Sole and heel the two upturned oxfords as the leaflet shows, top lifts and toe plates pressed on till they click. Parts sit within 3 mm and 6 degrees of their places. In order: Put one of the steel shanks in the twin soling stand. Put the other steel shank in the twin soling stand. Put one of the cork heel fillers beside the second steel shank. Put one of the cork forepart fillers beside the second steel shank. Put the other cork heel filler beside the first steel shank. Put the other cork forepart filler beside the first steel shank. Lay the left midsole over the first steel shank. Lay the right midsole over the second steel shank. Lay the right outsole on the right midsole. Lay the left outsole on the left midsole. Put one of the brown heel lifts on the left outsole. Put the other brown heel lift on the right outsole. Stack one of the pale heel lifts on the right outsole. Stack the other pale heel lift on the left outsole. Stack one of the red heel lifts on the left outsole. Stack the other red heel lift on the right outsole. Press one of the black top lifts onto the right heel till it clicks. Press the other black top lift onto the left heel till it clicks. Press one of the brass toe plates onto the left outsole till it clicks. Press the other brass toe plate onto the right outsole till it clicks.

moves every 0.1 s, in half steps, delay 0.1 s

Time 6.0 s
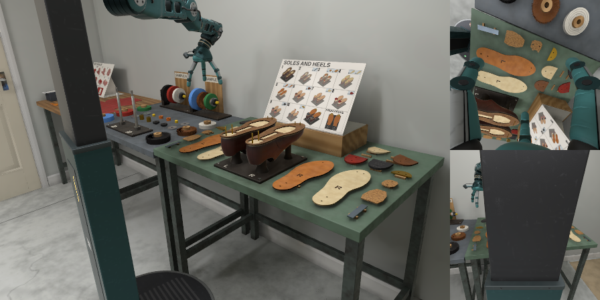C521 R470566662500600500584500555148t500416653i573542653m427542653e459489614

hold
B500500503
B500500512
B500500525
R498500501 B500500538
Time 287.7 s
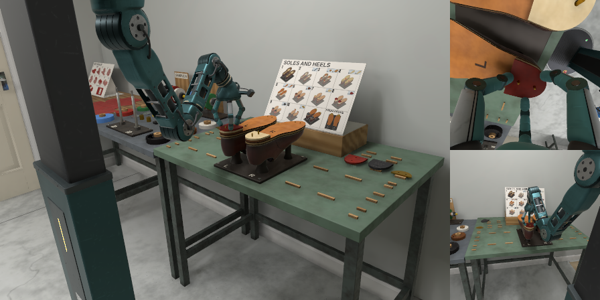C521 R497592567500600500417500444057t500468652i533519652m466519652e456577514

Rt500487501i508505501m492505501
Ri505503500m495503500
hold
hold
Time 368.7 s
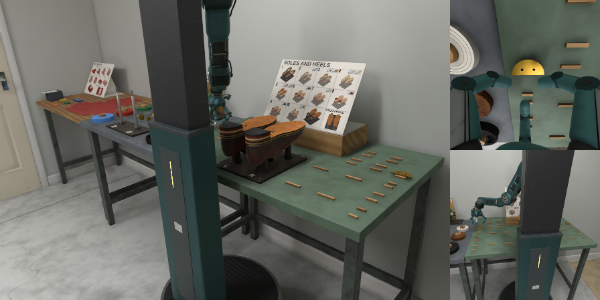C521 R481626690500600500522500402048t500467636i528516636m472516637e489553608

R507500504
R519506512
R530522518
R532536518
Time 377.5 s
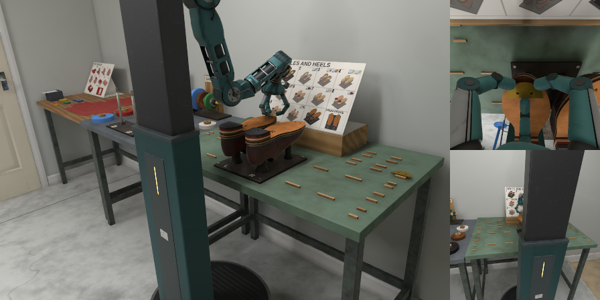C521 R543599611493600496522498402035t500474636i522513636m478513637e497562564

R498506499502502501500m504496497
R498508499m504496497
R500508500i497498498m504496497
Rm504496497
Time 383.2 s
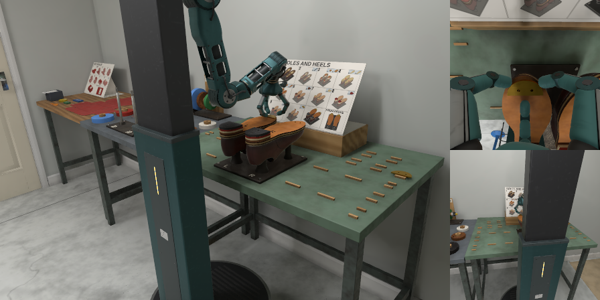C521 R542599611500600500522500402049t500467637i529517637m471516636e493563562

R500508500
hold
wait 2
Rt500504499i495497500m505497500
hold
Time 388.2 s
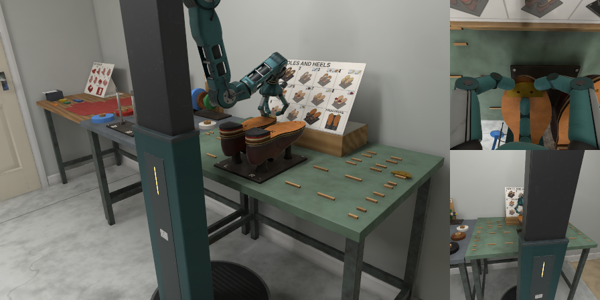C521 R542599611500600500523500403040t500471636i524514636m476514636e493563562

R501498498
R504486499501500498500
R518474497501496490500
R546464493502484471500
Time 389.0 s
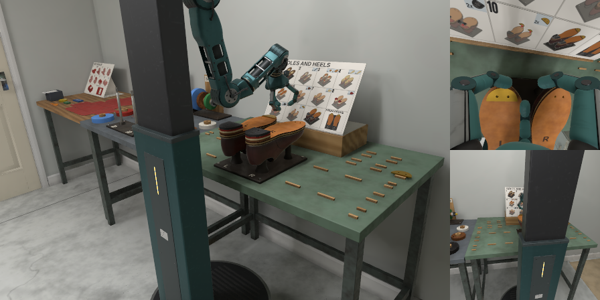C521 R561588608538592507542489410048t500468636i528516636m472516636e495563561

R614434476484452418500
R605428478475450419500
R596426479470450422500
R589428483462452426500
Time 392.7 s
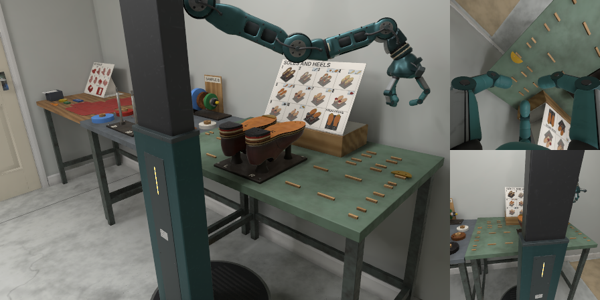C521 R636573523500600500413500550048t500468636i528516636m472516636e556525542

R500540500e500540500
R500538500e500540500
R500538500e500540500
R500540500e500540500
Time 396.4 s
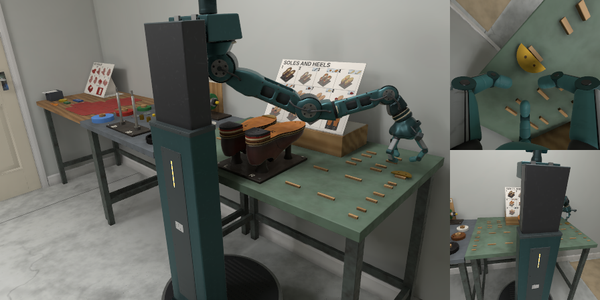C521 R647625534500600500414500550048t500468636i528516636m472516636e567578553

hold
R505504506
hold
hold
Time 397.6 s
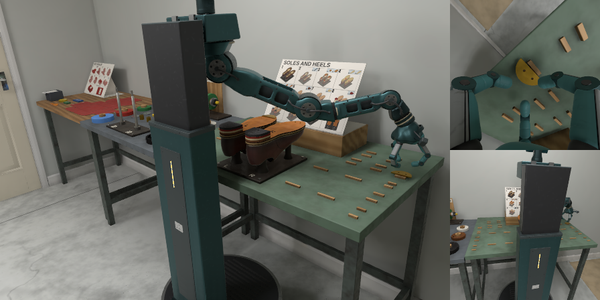C521 R648631527500600500410500544048t500468636i528516636m472516636e567576548

R503526497
R500518500
hold
hold
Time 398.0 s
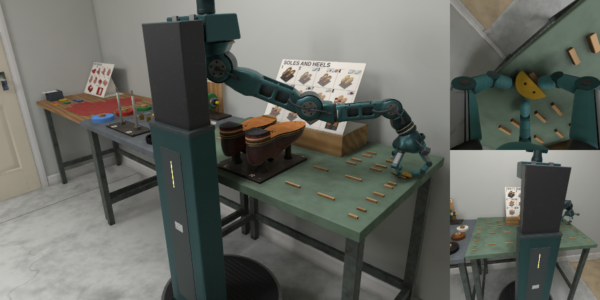C521 R648635526500600500409499543048t500468636i528516636m472516636e568575548

hold
hold
R500500500t500502500i498499500m503498500
Rt500504500i496498500m505497500
hold
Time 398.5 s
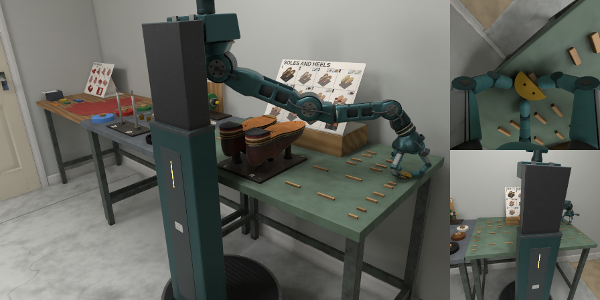C521 R648636526500600500410500543046t500469636i527516636m473516636e568575548

Rt500504500i496498500m504498500
Rt500505500i496498500m504498500
Ri496498500m504498500
Rt500500501i496498500m504498500
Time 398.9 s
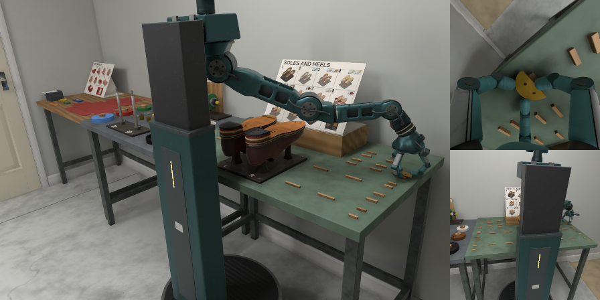C521 R648636526500600500410500543036t500474636i523513637m478513637e568575548

Rt500500499i498499498m502499498
Rt500502498i495497497m505497497
Rt500501498i496498497m503498497
Rt500501499
R500496500
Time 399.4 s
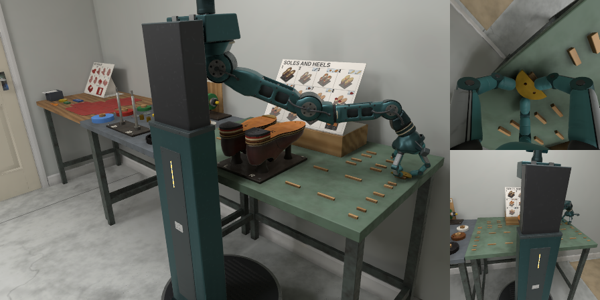C521 R648636526500600500410500543036t500474636i523513636m478513636e568575548

R500490500
R502476501
R500466500
R502458501
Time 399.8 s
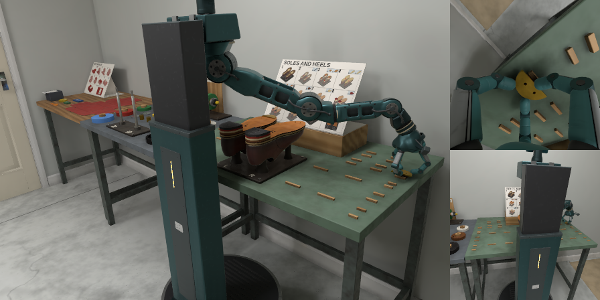C521 R648633526500600500410500543036t500474636i523513636m478513636e568575548

R501462502
R501476502
hold
hold
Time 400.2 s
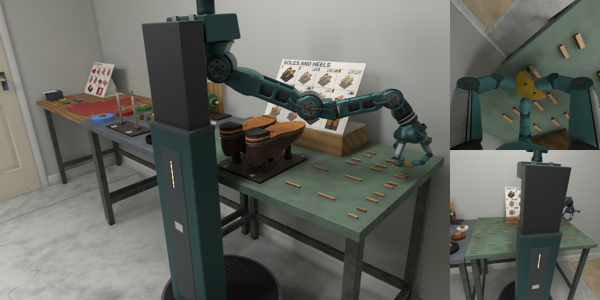C521 R648626526500600500410500543036t500474636i523513636m478513636e568574548

hold
R500494500
R500486500e500488500
R500474500e500476500
R498466499e500466500
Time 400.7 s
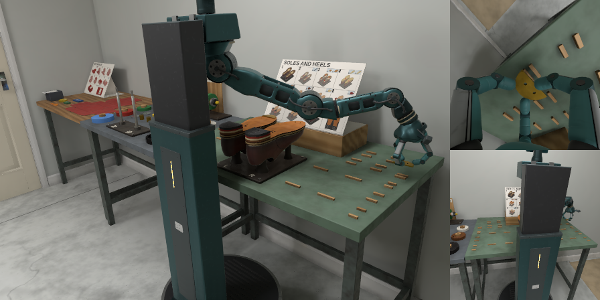C521 R648624526500600500410500543036t500474636i523513636m478513636e568572548

R498458499e500460500
R500450500e500458500
R500454500e500460500
R500460500e500462500
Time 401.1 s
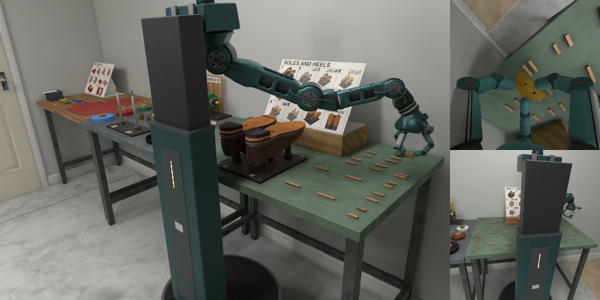C521 R648616526500600500410500543036t500474636i523513636m478513636e568565548

R500462500e500462500
R500462500e500462500
R500462500e499462502
R500462500e499462502
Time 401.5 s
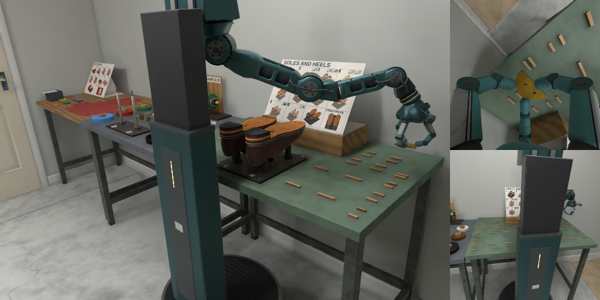C521 R648608526500600500410500543036t500474636i523513636m478513636e568557548

R499462502e499464502
R499462502e499464502
R500462500e500462500
R498466499e500462500
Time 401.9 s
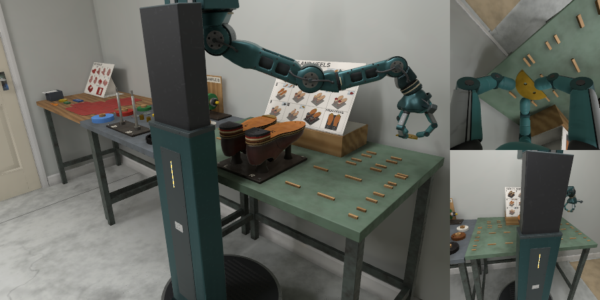C521 R648599526500600500410500543036t500474636i523513636m478513636e568547548

R498462499e498460499
R500456500e500458500
R500456500e500460500
R500462500m503498499e500462500
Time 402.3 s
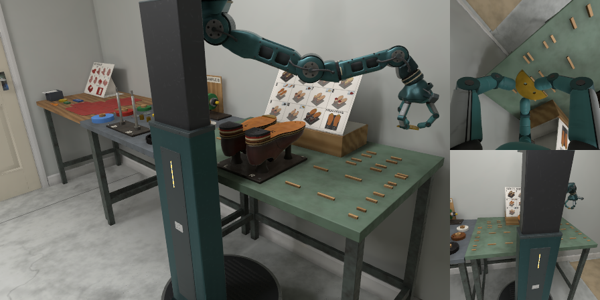C521 R648590526500600500410500543036t500474636i523513636m478513636e568539548

R500464500e500462500
R500462500e500462500
R500462500e500462500
R500462500e499462502
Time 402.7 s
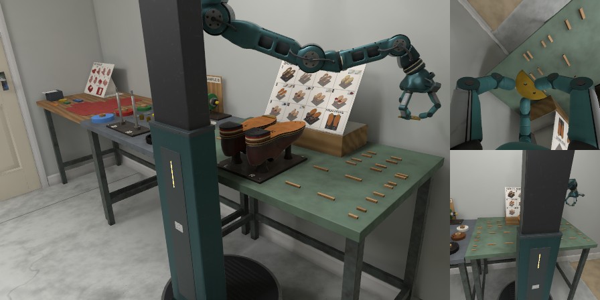C521 R648584526500600500410500543036t500474636i523513636m478513637e568533548

R499462502e499462502
R499462502e499462502
R500462500e500462500
R500462500e500464500
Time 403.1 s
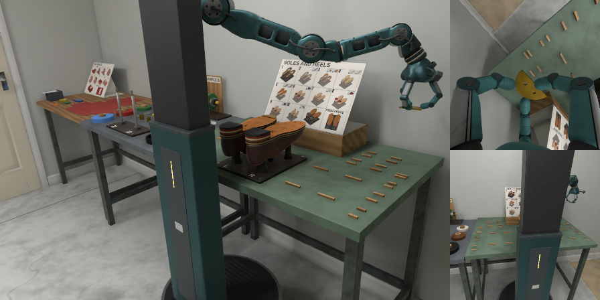C521 R648575526500600500410500543036t500474636i523513636m478513637e568523548

R500464500e500464500
R498468499e498464501
R498476499e498466501
R500486500e498478499
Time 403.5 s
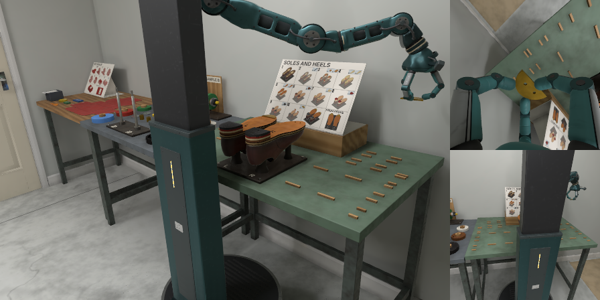C521 R648567526500600500409500543036t500474636i523513636m478513637e568515548

hold
Rt500501500m504498498
hold
hold
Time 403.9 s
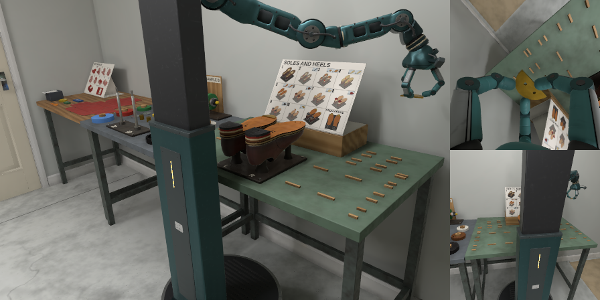C521 R648567526500600500410500543036t500474636i523513636m478513637e568514548

hold
R489498509
R476498522
R458500541
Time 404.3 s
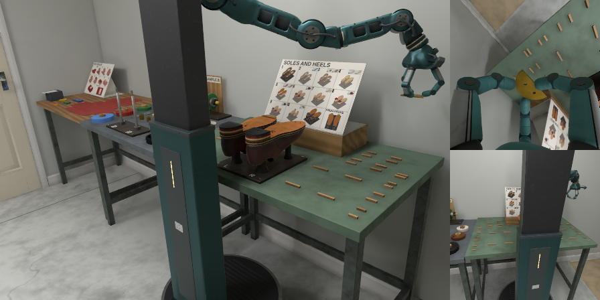C521 R647567527500600500410500543036t500474636i523513636m478513637e566519549

R440500559
R423500568
R413498572t500502499i495498497
R407498570499502502500i495497497m505497497
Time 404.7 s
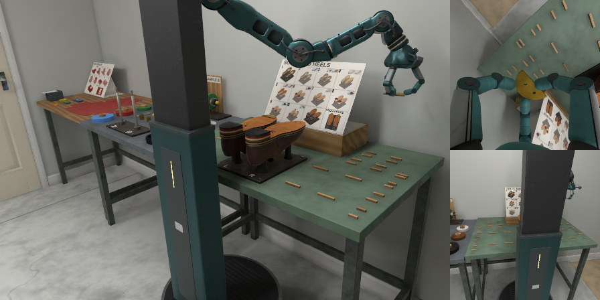C521 R634567540501600500410500543036t500474636i523513636m478513637e555536557

R406500567
R405502563501502502500
R402500560
R399500557501502502500
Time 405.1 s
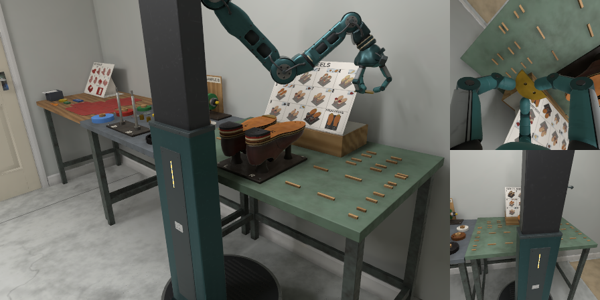C521 R614567554501600500410501544036t500474636i523513636m478513636e542548564

R401504551
R409522543
R420544534
R436572524
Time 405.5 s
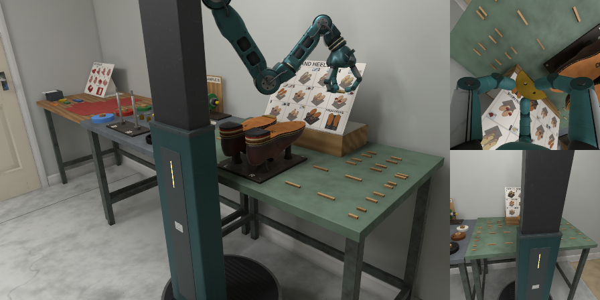C521 R594570564501600500410500544036t500474636i523513636m478513636e527557568

R450592518i495498498
R462598514t500501499i496498498m504498498
R470590510502502501500
R479566506
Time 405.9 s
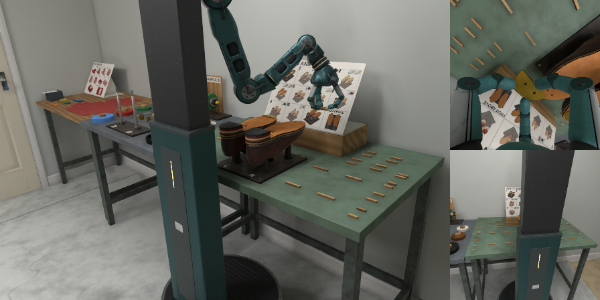C521 R584588568500600501410499544036t500474636i523513636m478513637e509563568

R488540505500500500500t500502499i495498498m505497497
R498518501m504498497
R500506500t500501500i496498498m504498498
Ri496498498
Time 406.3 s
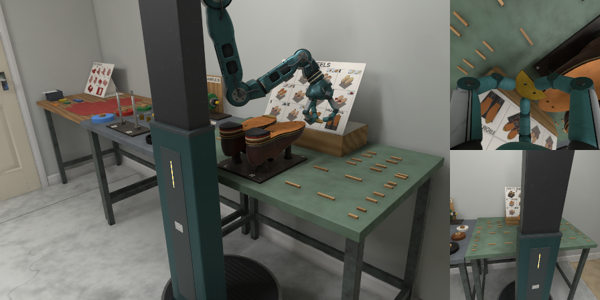C521 R582596568500600501411499545036t500474636i523513636m478513636e506563567

hold
Rt500501499i496498498
Ri496498498
Ri496498498
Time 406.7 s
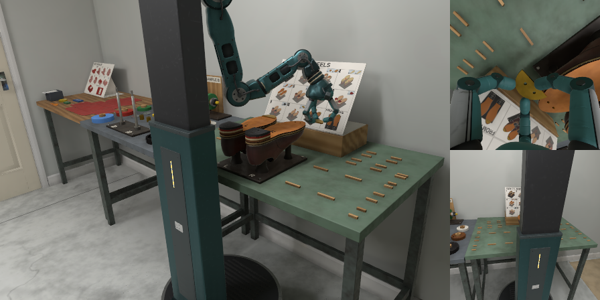C521 R582596568500600501411499545036t500474636i523513636m478513636e506563567

R500498500i496498498
Ri496498498
Ri496498498
Ri496498498
Ri496498498
R496498505i496498498
R488498513i496498498
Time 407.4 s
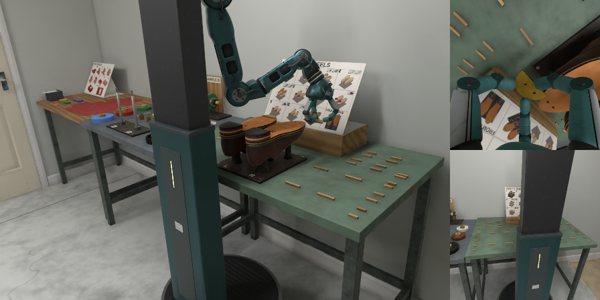C521 R582596568500600501411499545036t500474636i523513636m478513636e506563567

R472500529i496498498
R456500549i496498498
R447502557i496498498
R447506557i496498498
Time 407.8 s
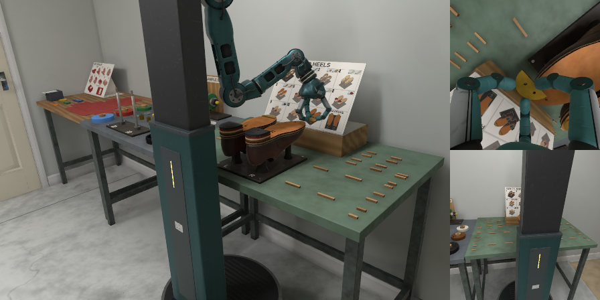C521 R574596578500600501411500545036t500474636i523513636m478513636e500564568

R457510543i496498498
R478514525i496498498
R493512510i496498498
Ri496498498
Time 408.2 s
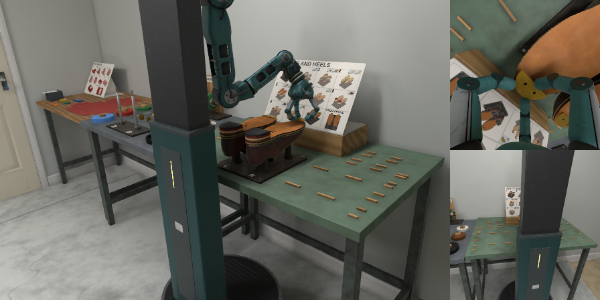C521 R568598584500600501411500545036t500474636i523513636m478513636e496564567

Ri496498498
Ri496498498
R498500499500498500500i496498498
Ri496498498
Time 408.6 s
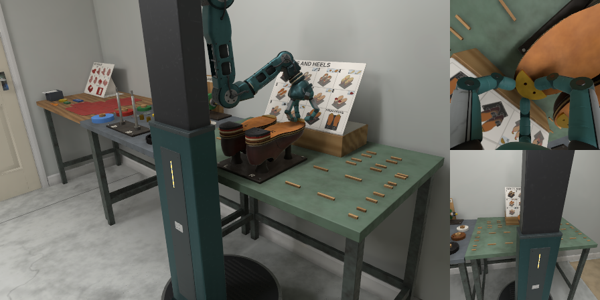C521 R568598584500600501410499544036t500474636i523513636m478513636e495564567

Ri496498498
Ri496498498
R502504501i496498498
R500508500502500501500i496498498
R500508500i496498498
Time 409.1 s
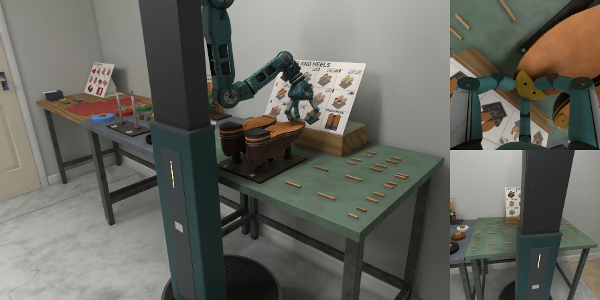C521 R568599584500600501410499544036t500474636i523513636m478513636e495564567

R500506500i496498498
R500504500i496498498
hold
hold
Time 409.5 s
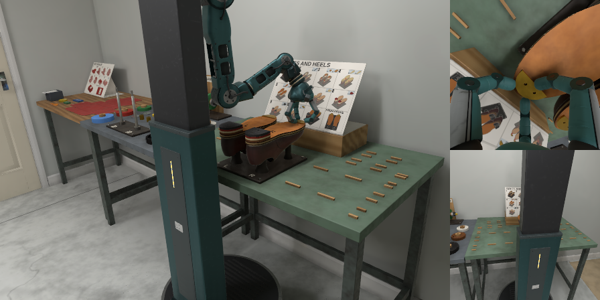C521 R568600584499600502410499544036t500474636i523513636m477513637e495564567

Ri497498499m503498499
Ri499499500m501499500
Rt500499500i501500500m499500500
Rt500498500i501501500m499501500
Rt500497500i502501500m498501500
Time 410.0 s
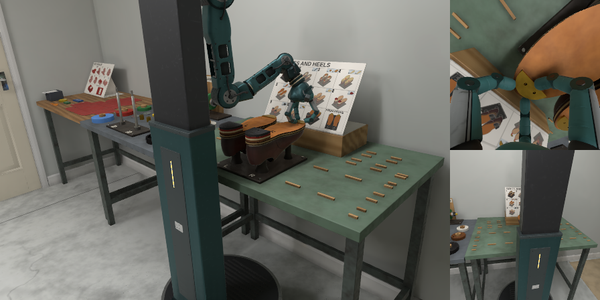C521 R568600584499600502410499544036t500474636i523513636m477513637e495564566

Rt500497500i503502500m497502500
Rt500496501i505503500m495503500
hold
Rt500497501
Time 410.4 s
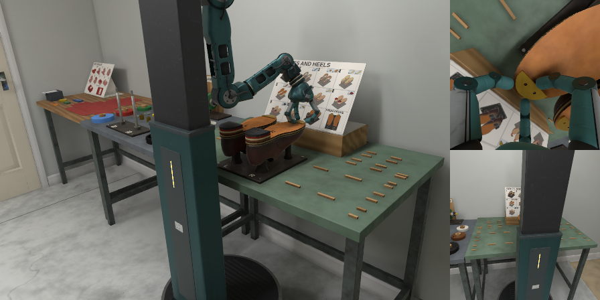C521 R568600584499600502410499544045t500469636i527515636m473515637e495564566

hold
hold
R500496500
R498492499
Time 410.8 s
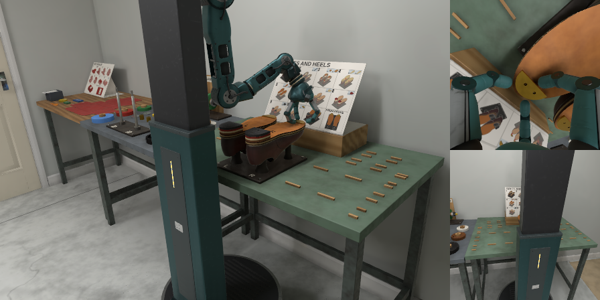C521 R568600584499600502410499544049t500467637i528516636m472516637e495564566

R494490500498500499500
R489490501496500499500
R492494500496500499500
hold
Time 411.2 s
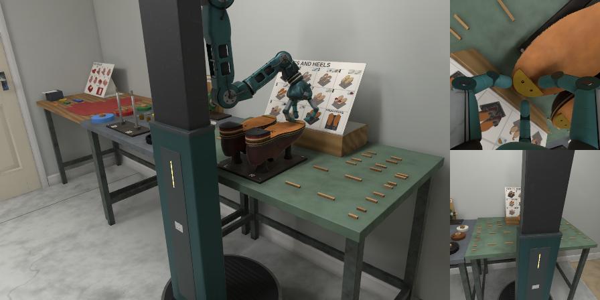C521 R566598584500600500410500544049t500467637i528516636m472516637e494565566

R500500500
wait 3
R500502500t500506500i495497500m505497500
Rt500511500i490494500m510494500
R500502500t500511499i490494500
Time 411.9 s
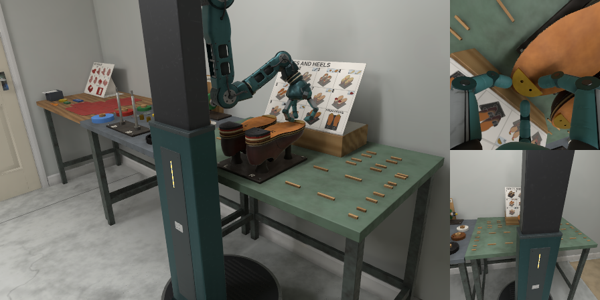C521 R566598584500600500410500544044t500470637i527515636m474515637e494565566

R500502500t500511499i490494500m511494499
Rt500510500i490494500m510494500
R500504500t500508500i496497500m505497500
R498510499t500501500i495497500m505497500
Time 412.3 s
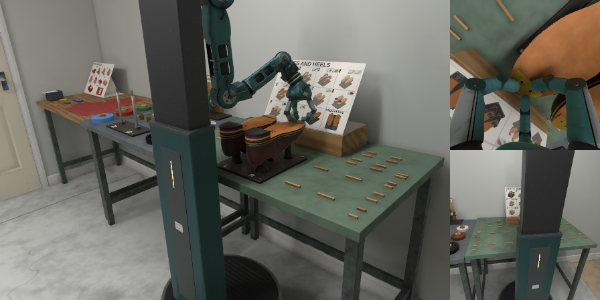C521 R566599584500600500410500544016t500484637i514508637m486508637e494565566

R498516499t500502500
R496522499t500503497i492495495m509495495
R494532498t500511492i483490487m517490487
R494538498t500516487i478487479m522487479
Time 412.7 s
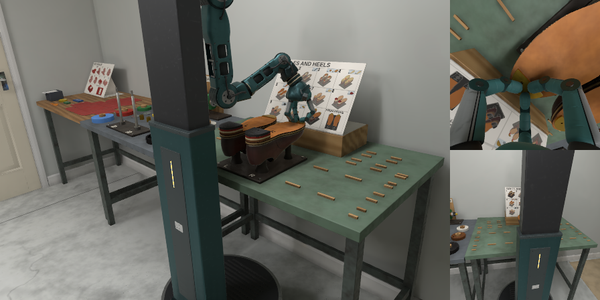C521 R566600584501600500410501544005t500488634i509505633m492505633e493564566

R494536498t500511493i484491487m516491486
R494534498t500508496i486492491m514492490
Rt500507497i487492492m513492492
Rt500496506i504502506m496502506
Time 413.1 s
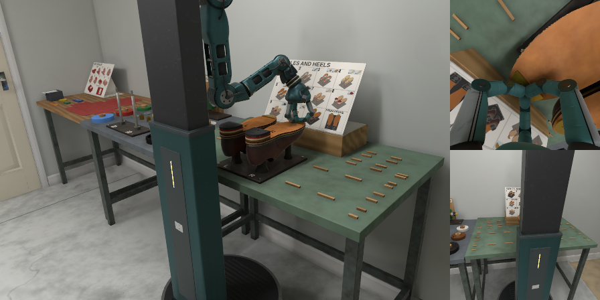C521 R566601584502600500410502544000t500492631i507504630m493504631e492564566

Rt500498504i500500503m500500503
R494532498t500500502i497498501m503498500
R496522499t500495504i503502503m497502503
R498508499t500484506i513508506m487508505
R500496500t500477506i520512506m479512506
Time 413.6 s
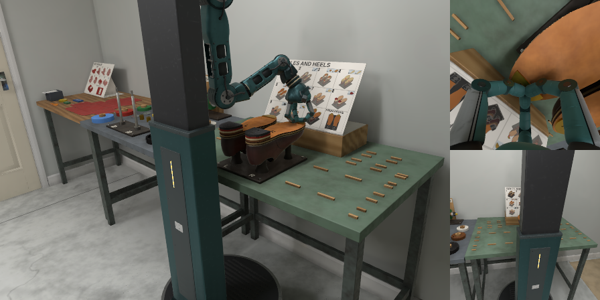C521 R566601584501600500410501544003t500490631i509505631m492504631e493565566

R504486501t500475507i520511506m479512506
R504488499t500480504i515509503m482510503
R504494499t500488502i506504501m492505501
R504498501t500499499i502501500m498501500
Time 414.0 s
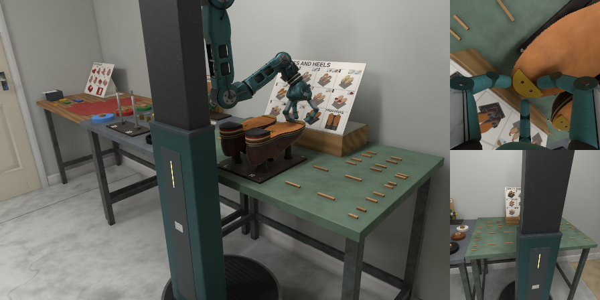C521 R566599584500600500410500544051t500464638i528516637m471517637e494565566

R504500501t500504499
R504500501t500505499m502499500
R504502499
R504506499
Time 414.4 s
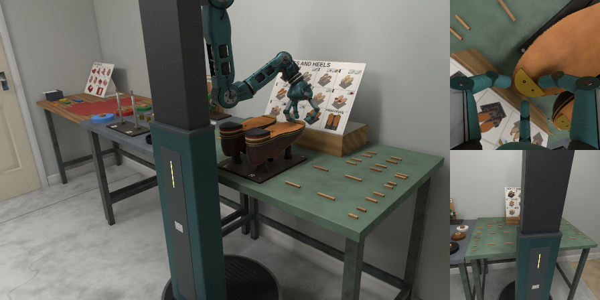C521 R567599584500600500410500544050t500467637i529517637m471517637e495564567

R502512501
hold
hold
hold
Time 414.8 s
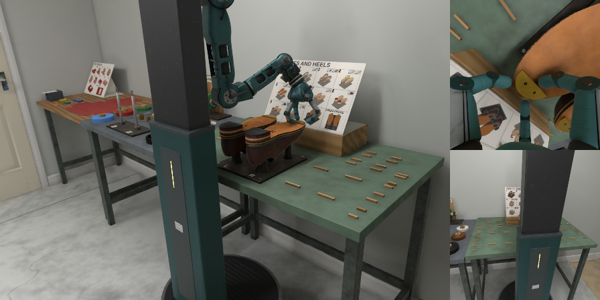C521 R568600584500600500410500544050t500467637i529517637m472516637e495564567

Rt500504500i495497500m504497500
hold
hold
Rt500502500i495497500m505497500
Rt500503500i495497500m505497500
